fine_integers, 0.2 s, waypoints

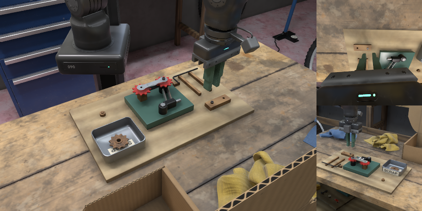R 508 397 88, 0 -1 -100, 61 -79 0, 18. Camera 1066 269 491, -76 -1 -65, -1 100 0
50788,39739,8755,29681,10123,-65,1770

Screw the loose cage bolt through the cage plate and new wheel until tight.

50967,40438,6450,30278,8335,36,1770
